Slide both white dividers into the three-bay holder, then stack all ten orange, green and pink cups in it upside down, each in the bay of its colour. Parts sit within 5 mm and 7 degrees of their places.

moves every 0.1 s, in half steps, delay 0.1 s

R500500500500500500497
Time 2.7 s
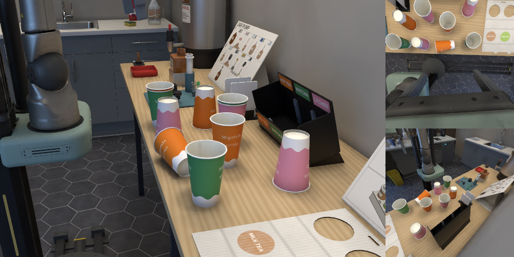C523 R469523465513599505535500406110e395473523

R508506512499490503500
R519518529498476505493
R532530548496460506500
R543540563494446506494
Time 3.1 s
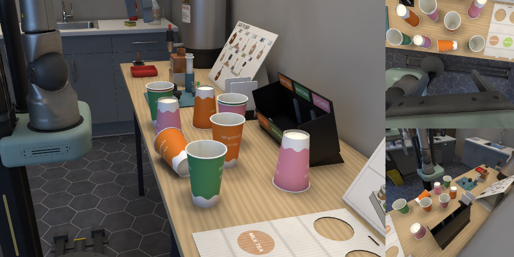C523 R473527471509599505551500414100e396473523

R551544571494438508500
R552546575493436509494
R552546575492434507500
R552546575489434506494
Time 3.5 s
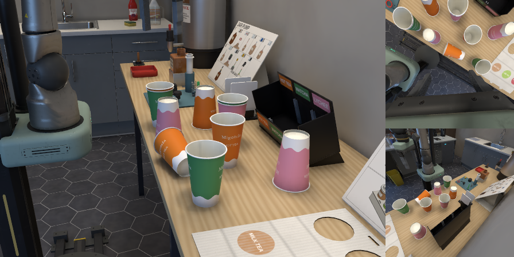C523 R486538489500600501589500455082e401473522

R554546574489436504500
R556548574490436501494
R556546574489436500500
R556546574489436500494
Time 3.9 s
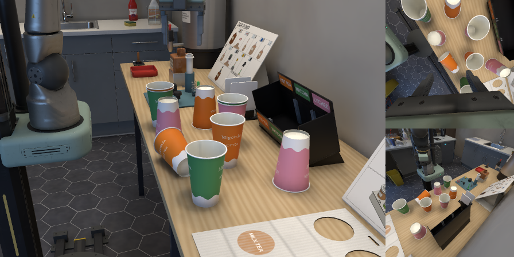C523 R498549506500600492600500504070e409474522

R558546575489434498500
R558546573488434496494
R558546575490436495500
R558546575492436494494
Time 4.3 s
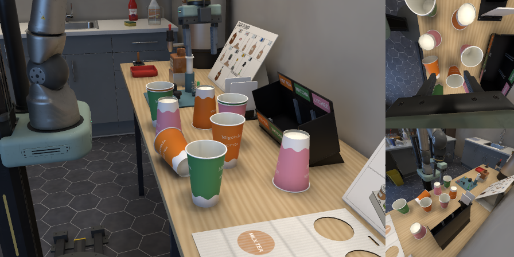C523 R510558521507599486589500546064e418476522

R560546574491436493500
R559544577492436490494
R560544579494436489500
R560546579494434489494e551520499
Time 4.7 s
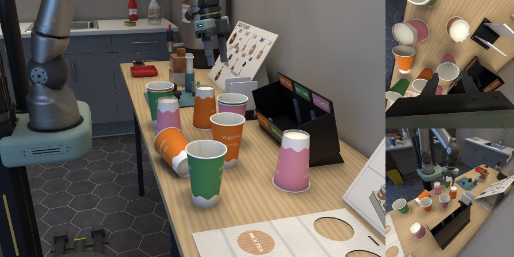C523 R523568538521597487555500584052e429479524

R560546579495434487500
R561544578497436486494
R560544579498436488500
R557544577500438487500
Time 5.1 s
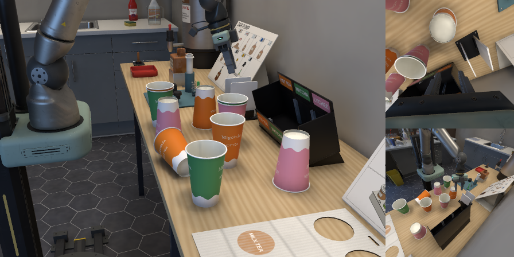C523 R536579556533594497507500600040e442485524

R549536566502448489500
R536526549501460491500
R523516528501476496500
R508506512501490497497
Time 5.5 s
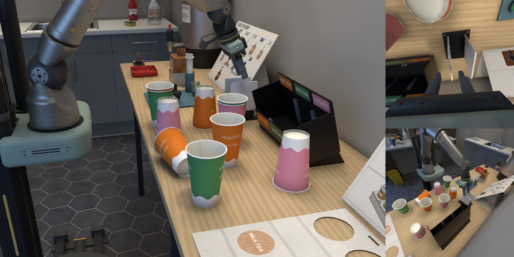C523 R544585568538592509475500597039e451491523

hold
hold
hold
hold
R504518499500502500496
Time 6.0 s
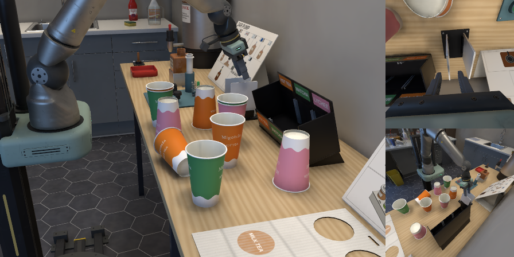C523 R544585568538592510475500597037e451491523

R508540499500502500488
R511558502
R511564502500500500497
R511556502e531526504
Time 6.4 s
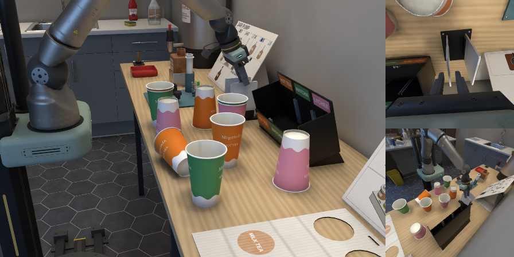C523 R546597568538592510475500597022e456496525

R509540501500502500500
R504520499
hold
R500500500
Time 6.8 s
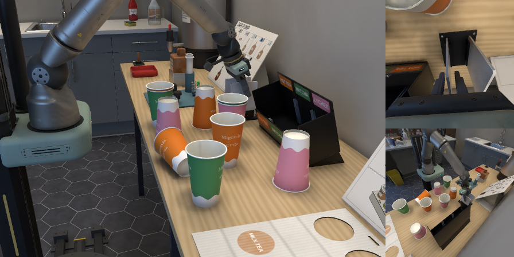C523 R548602569538592509476500597022e460498526

R500500500500500500477
hold
hold
hold
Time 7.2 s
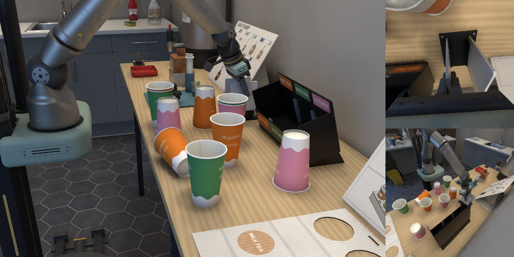C523 R547602569538592509476500597003e460498526

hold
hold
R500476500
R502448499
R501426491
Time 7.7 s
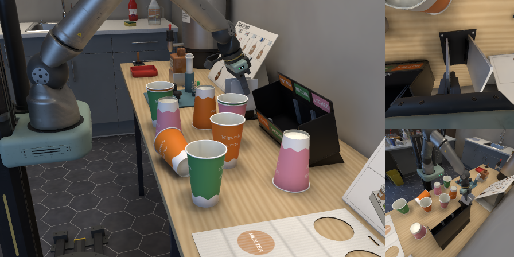C523 R548595568538592509476500597003e457497525

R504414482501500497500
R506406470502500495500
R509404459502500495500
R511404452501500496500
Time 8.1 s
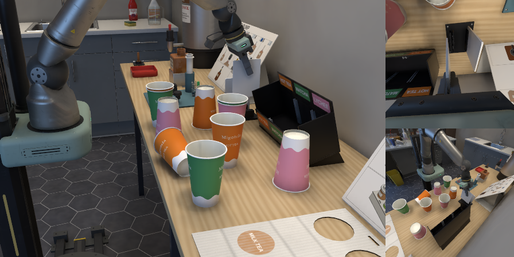C523 R549576562541591510476500597003e449490520

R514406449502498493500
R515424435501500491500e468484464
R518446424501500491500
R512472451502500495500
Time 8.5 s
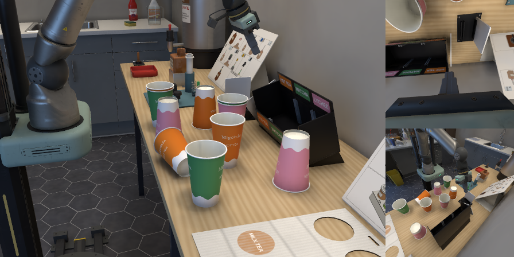C523 R552559548546588511476500597000e442486512

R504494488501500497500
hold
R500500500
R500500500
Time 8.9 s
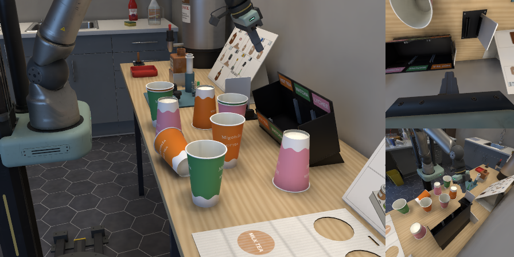C523 R553558546547587512476500597000e441486512

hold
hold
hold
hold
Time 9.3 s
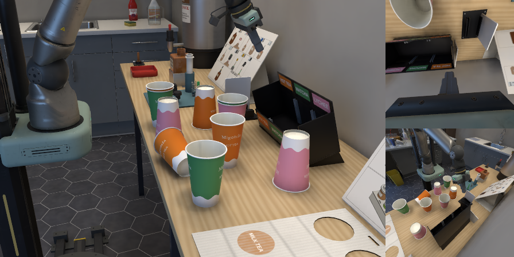C523 R553558546547587512476500597000e441486512

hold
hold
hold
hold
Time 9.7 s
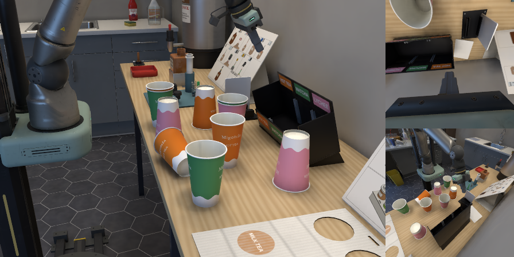C523 R553558546547587512476500597000e441486512

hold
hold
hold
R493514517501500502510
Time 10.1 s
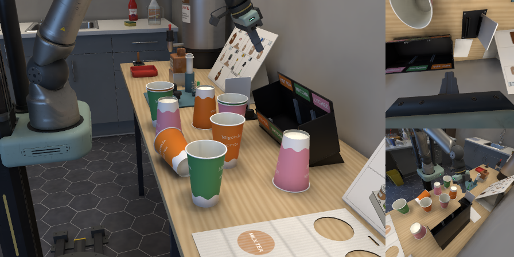C523 R553558546547587512476500597000e441486512

R486530539499500503515
R481544562498500505500
R477554574498500507509
R474560581498500507500
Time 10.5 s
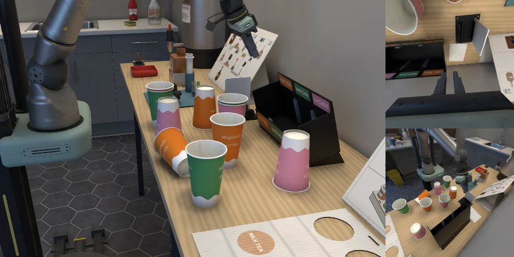C523 R549568559544589511476500597024e444487517

R472560582498500505510
R474558581498500505500
R476558576498500507504
R481544560
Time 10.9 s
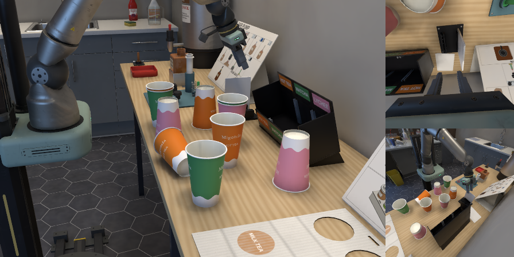C523 R543581577540591510476500597038e450490527

R486530543501500502500
R493514522501500502500
hold
hold
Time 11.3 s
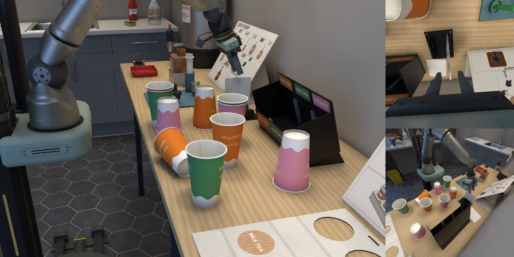C523 R541585582539592510476500597038e451492531

hold
R503520501500500500495
R507540502500500500488e522518501
R510558503
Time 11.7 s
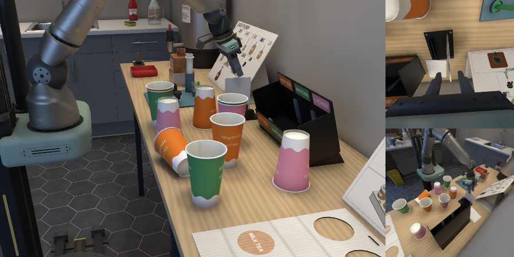C523 R542591583538592510476500597026e454494531

R511564502500500500496
R510554503
R507540502
R503522501
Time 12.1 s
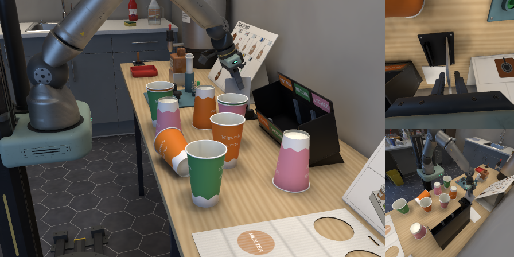C523 R544602583538592510476500597022e459499533

hold
R500500500
R500500500500500500478
hold
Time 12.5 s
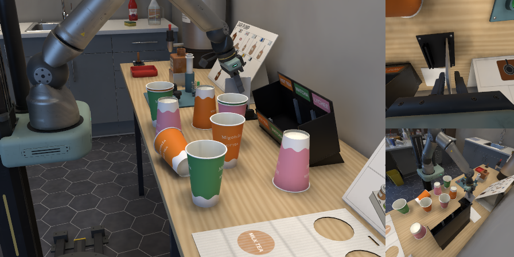C523 R544602583538592510476500597003e460499534

hold
hold
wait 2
R500476500
R501450497
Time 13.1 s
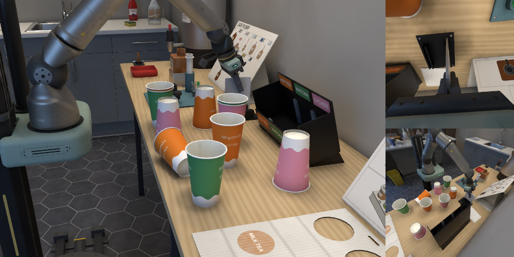C523 R544601583538592510476500597003e459498533

R502432487499500498500
R507424472501500497500
R511420454502500495500
R515424435502500493500
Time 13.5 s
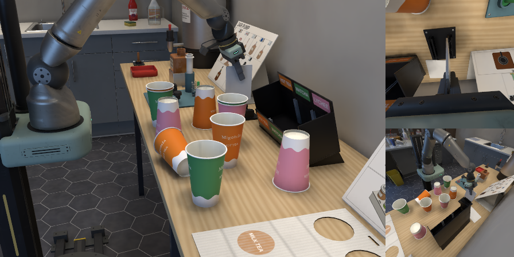C523 R545586579540591510476500597003e452492528

R515428429502500493500
R516428426502500493500e467478454
R518428424502500493500e470482456
R519434421501500491500e470484462
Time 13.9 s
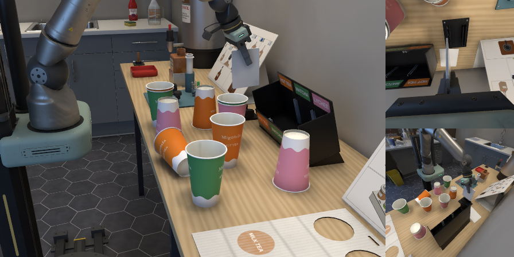C523 R549570563545588511476500597003e444487518

R519446417501500491500
R521458408503500490500
R523470403502500489500
R522480401502500489500
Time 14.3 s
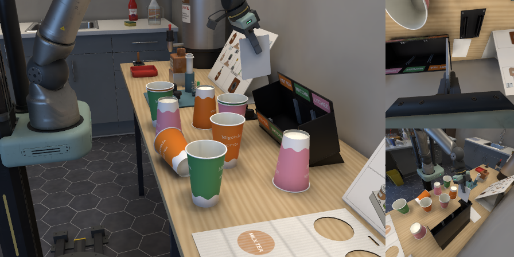C523 R553559543552585513476500597003e439485509

R522484401503500490500
R524484398503500490500
R524488398502500489500
R522498401502502489500e496518442
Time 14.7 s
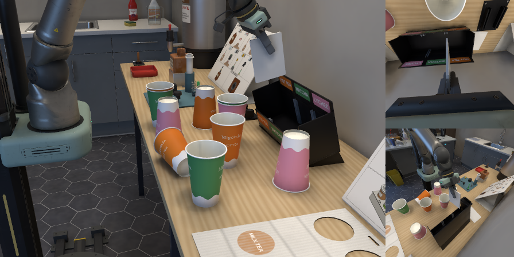C523 R558555521558580515476500597003e437487499

R520520406502502489500
R520544419503500490500
R519568451
R521580482499500498500
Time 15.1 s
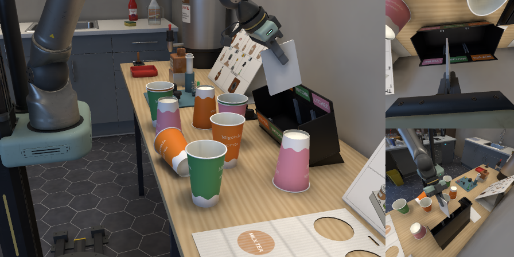C523 R564564501564575516476500597003e440493487

R529564503
R532538508
R521516505
hold
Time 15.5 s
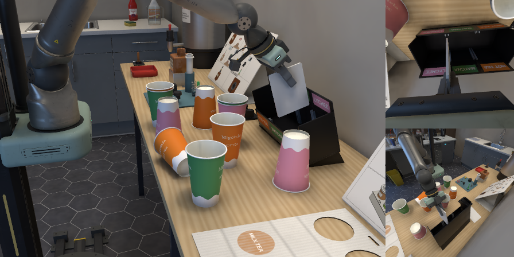C523 R570574502564575516476500597003e447499486

hold
hold
R507512502
R512526504
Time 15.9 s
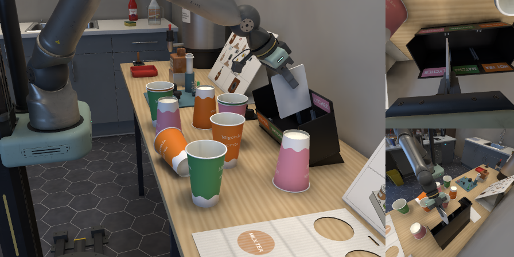C523 R570574502564575516476500597003e448499486

R516536503
R514538504
R515544505
R514548504502500499500
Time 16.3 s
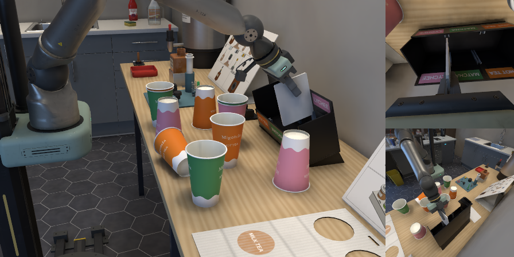C523 R573583503564575515476501597003e453503486

R517554505
R517558505
R515548505500500500500
R510530503
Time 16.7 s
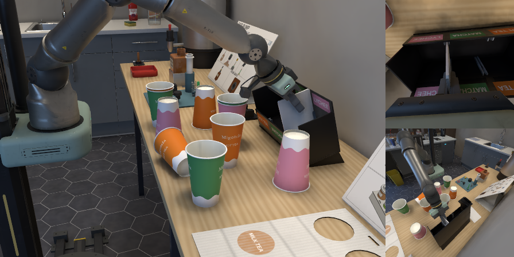C523 R577595503564575516476500597003e459510486

R505514502
hold
hold
R498500501500500500521
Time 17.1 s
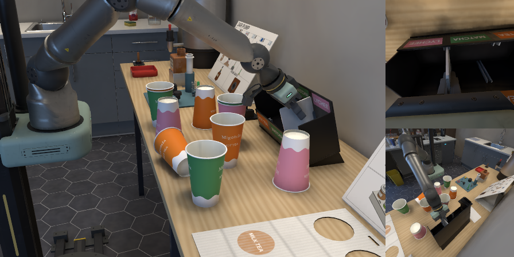C523 R578597504564575516476500597003e460511486

hold
hold
hold
R499496498
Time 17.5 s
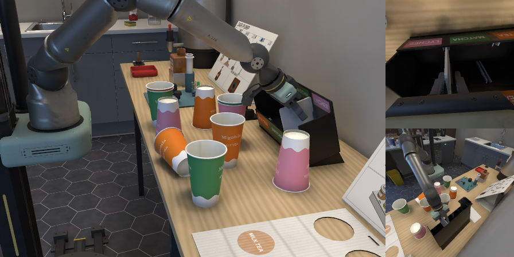C523 R577597504564575516476500597024e460511486

R495478498
R486456496500500500504
R480430497
R478412499
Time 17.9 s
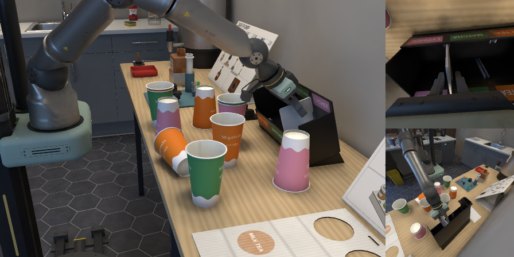C523 R575590503564575516476500597028e455505486

R483410519
R492418543500502500512
R496438572500504500500
R493458587500504500520
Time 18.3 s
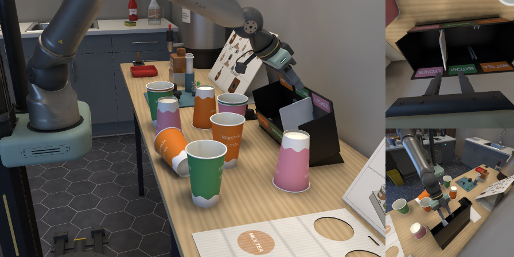C523 R572570512565575515478500598040e449496494

R491472596500504500500
R492480598500504500516
R491490601500504500500e499482564
R491496601500506500514e499486564
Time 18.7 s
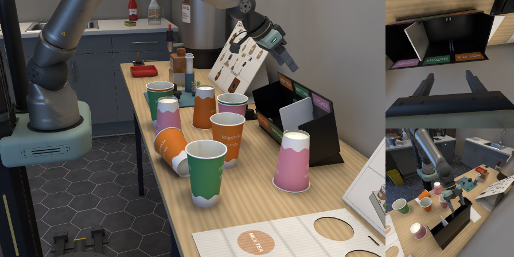C523 R570565534565575513481500598076e448491509

R491498601500506500500e499490570
R489500601499504498512
R490504599499504498500
R492508598500504500503
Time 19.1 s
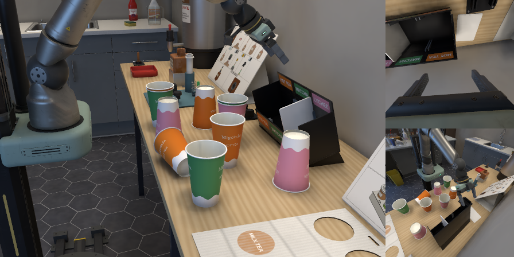C523 R568565557566574510485500599102e448489525

R493526594500504500500
R493548581500504500500
R493574553
R497592527500502500500
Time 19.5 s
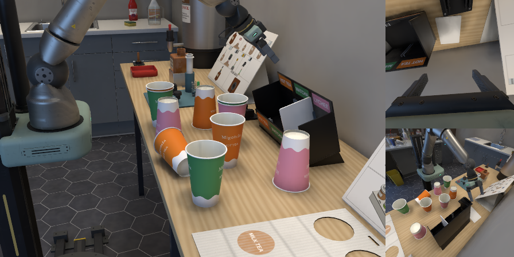C523 R566573573566574509487500599105e451493539

R499600509
R499602504
R500600500
R499596498
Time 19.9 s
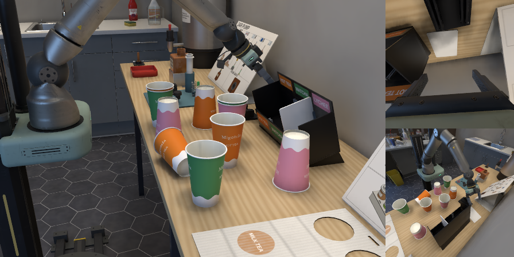C523 R566596575566575508488500599105e457501550

R500576500
R500552500
R500526500
hold
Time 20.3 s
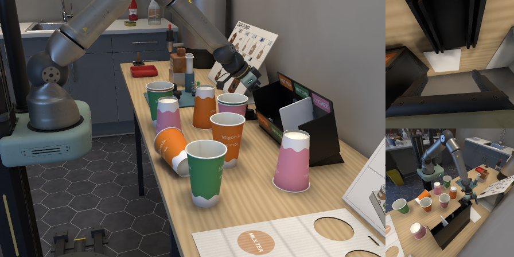C523 R566611575566574508488500599105e460507558

hold
hold
R500516494
R500532489
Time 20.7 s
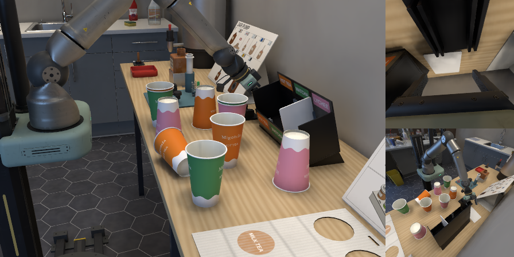C523 R566612575566574508488500599105e461508558

R504538486
R503536484
R503532490
R501526497
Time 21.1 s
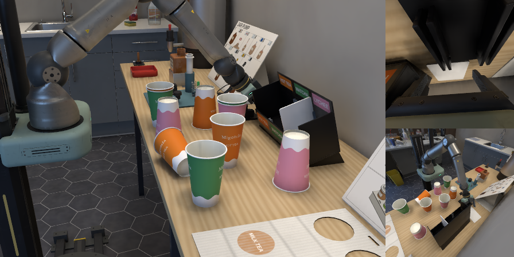C523 R567621572566574508488500599105e463513561

R500514500
R500508500
hold
hold
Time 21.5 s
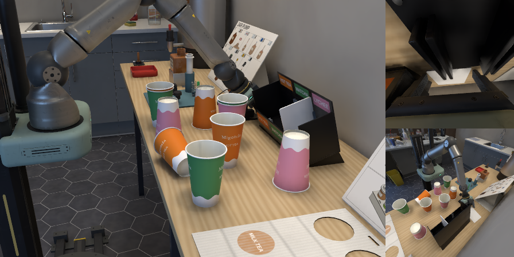C523 R567622572566574508488500599105e464514562

hold
R500500500499500498481
hold
R500500500500500500500
hold
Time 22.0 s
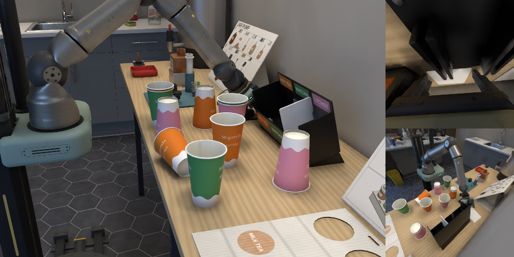C523 R567622572567574508488500599105e464515563

hold
hold
hold
hold
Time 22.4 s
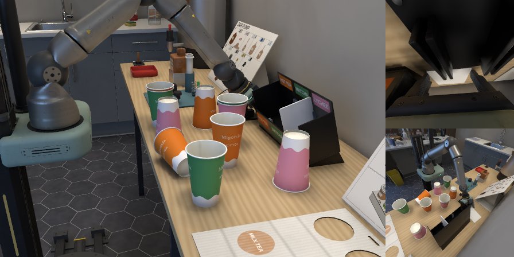C523 R567622572567574508488500599096e464515563

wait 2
R499478503
R498456505
R498438505
R499432509
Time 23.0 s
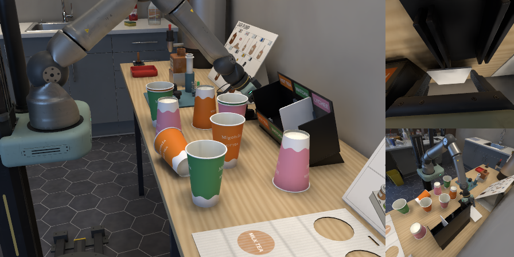C523 R566612573567574508488500599096e461509559

R499428509
R499426509
R499428509e483466451
R498428507e485468452
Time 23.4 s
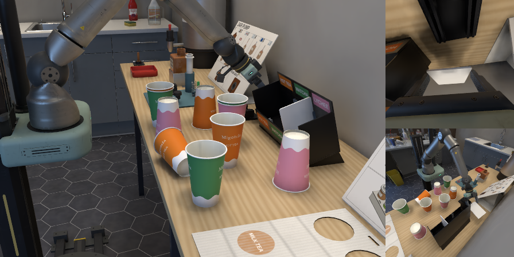C523 R566596575567574508488500599096e457500549

R500428506e482472462
R496426508501502504500e482476466
R492418503500512513500e484480467
R487408498498522524500
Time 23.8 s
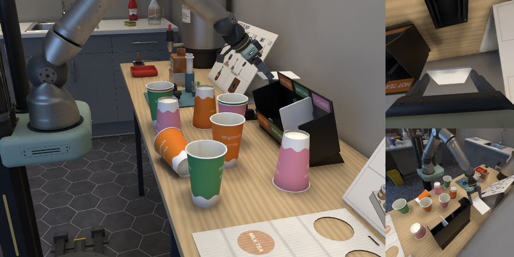C523 R565580576564577505492500600096e453495541

R480406498499530534500
R476410498503536539500
R473428497506540542500
R470452500510542545500
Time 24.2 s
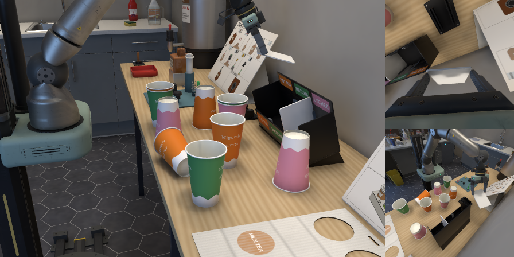C523 R559559575534594493523499597096e455497541

R469476502512542547500
R470494504516542545500
R470518506522544543500
R472538506523544541500
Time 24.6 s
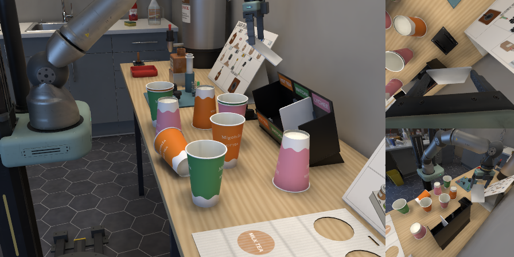C523 R552560576500600501553499585096e467509543

R473546507527544539500
R474550509530544536500
R476550511533544533500
R479550512537544532500
